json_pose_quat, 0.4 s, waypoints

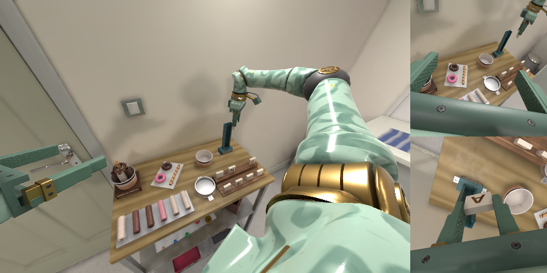R 409 -605 263, 0 -1 -100, -28 96 -1, 38. L 396 -23 440, 43 -84 -34, -89 -46 3, 110. Base. Camera 102 -63 616, 56 -58 -59, -72 -69 0
{"right": {"position": [0.409, -0.605, 0.263], "rotation": [0.003, 0.143, -0.990, 0.005], "gripper": 0.038}, "left": {"position": [0.396, -0.023, 0.440], "rotation": [0.307, 0.704, -0.418, 0.485], "gripper": 0.110}, "base": [0.000, 0.000, 0.000]}

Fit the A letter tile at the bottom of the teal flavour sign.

{"right": {"position": [0.461, -0.627, 0.279], "rotation": [0.001, -0.166, -0.986, 0.008], "gripper": 0.029}}
